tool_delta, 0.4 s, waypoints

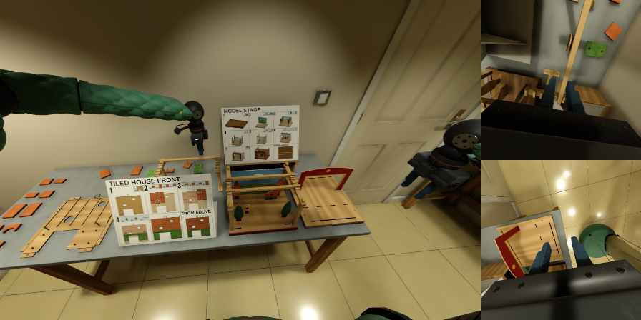R 580 428 344, 0 100 0, 9 0 -100, 40. L -198 494 643, 0 100 0, -9 0 100, 21. Base. Camera 721, 0 65 76, 100 0 0

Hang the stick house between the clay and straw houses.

R500500500 L519514502500500500500 B500500500
